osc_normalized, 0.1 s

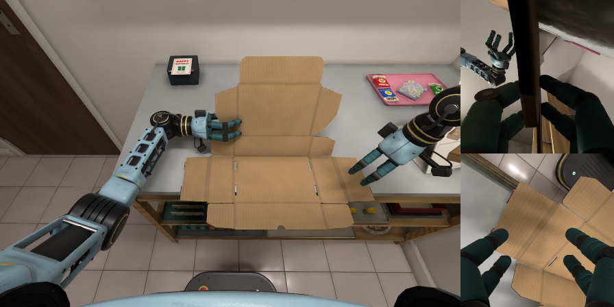R 396 -355 894, 1 17 -98, -57 81 14, 64, tips 19 -40 131, 19 40 131, -19 41 131, -19 -41 131. L 539 -17 897, -1 -100 1, 93 -1 -36, 0, tips 19 8 130, 19 -6 130, -19 -4 129, -19 10 129. Base. Head 1 55. Camera 124 -1 1342, 58 1 -82, 1 -100 0

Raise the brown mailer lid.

[0.055, 0.130, 0.014, -0.054, 0.016, -0.120, -0.02, 0.000, -0.014, -0.003, 0.000, 0.038, 0.001, 0.000, 0.028, 0.000, 0.000, -0.028, 0.000, 0.004, 0.026, 0.008, 0.000, 0.000, 0.000, 0.94, 0.000, 0.015, 0.001, 0.000, -0.013, 0.002, 0.000, -0.017, 0.001, 0.000, 0.017, 0.002, 0.000, 0.000, 0.000, 0.000, 0.000]
